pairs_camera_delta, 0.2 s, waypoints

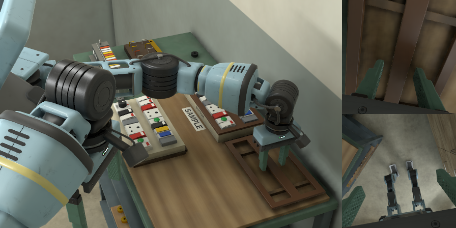R -114 133 779, 2 79 61, -34 58 -74, 110. L 268 128 1307, 2 80 61, -94 22 -27, 46. Base. Camera 934, -2 -80 -60

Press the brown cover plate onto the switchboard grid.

R: position x=+0 y=+0 z=+0 | L: position x=+0 y=+0 z=+0
